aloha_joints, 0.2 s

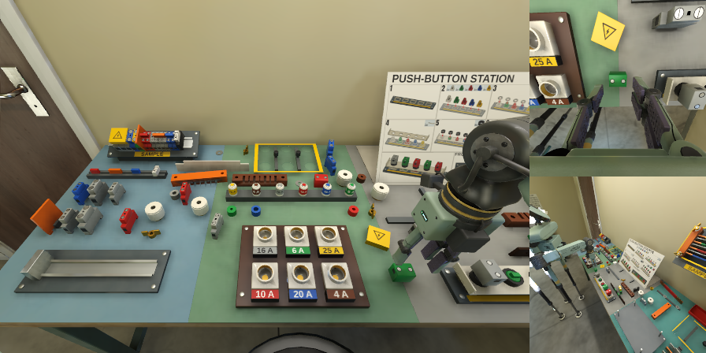R joints 96 111 -71 129 -62 91 16, 532 -147 83, 0 0 -100, 35 -94 0, 47. Torso joints 570. Base. Camera 232 31 484, 67 27 -69, 38 -93 0
[1.678, 1.931, -1.241, 2.244, -1.084, 1.587, 0.273, 0.39, 0.570, 0.000, 0.000, 0.000]

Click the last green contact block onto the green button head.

[1.673, 1.922, -1.267, 2.256, -1.107, 1.571, 0.280, 0.37, 0.570, 0.000, 0.000, 0.000]
